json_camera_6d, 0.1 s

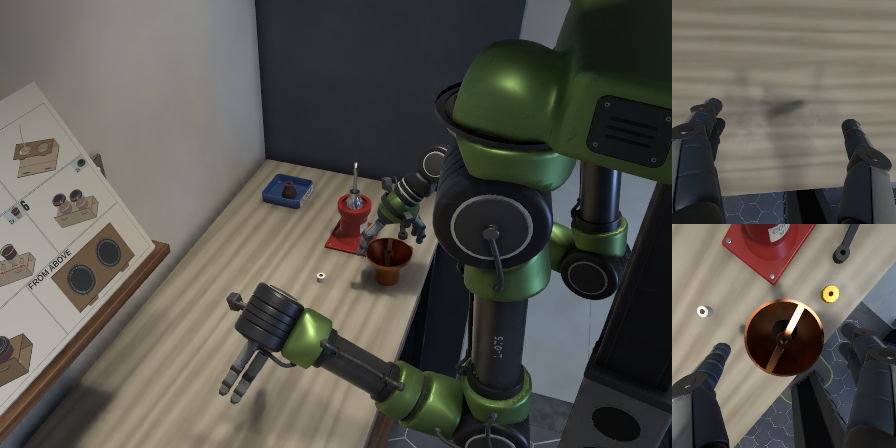R 119 40 1398, -9 64 76, 92 -24 31, 122, tips 0 -70 145, 12 69 146, -12 69 146. L -135 230 1070, -34 63 70, 46 -54 71, 126, tips 0 75 145, 12 -74 147, -12 -74 147. Base. Camera 976, 1 -80 -60
{"right": {"position": [0.119, 0.040, 1.398], "rotation": [-0.380, -0.729, 0.569, 0.920, -0.235, 0.314], "gripper": 0.122, "thumb": [0.000, -0.070, 0.145], "index": [0.012, 0.069, 0.146], "middle": [-0.012, 0.069, 0.146]}, "left": {"position": [-0.135, 0.230, 1.070], "rotation": [-0.822, -0.560, 0.104, 0.456, -0.537, 0.710], "gripper": 0.126, "thumb": [0.000, 0.075, 0.145], "index": [0.012, -0.074, 0.147], "middle": [-0.012, -0.074, 0.147]}, "base": [0.000, 0.000, 0.000]}

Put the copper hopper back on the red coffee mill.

{"right": {"position": [0.118, 0.054, 1.407], "rotation": [-0.397, -0.729, 0.558, 0.913, -0.249, 0.323], "gripper": 0.111, "thumb": [0.000, -0.064, 0.145], "index": [0.012, 0.064, 0.146], "middle": [-0.012, 0.063, 0.146]}, "left": {"position": [-0.135, 0.230, 1.070], "rotation": [-0.822, -0.560, 0.104, 0.456, -0.537, 0.710], "gripper": 0.126, "thumb": [0.000, 0.075, 0.145], "index": [0.012, -0.074, 0.147], "middle": [-0.012, -0.074, 0.147]}, "base": [0.000, 0.000, 0.000]}
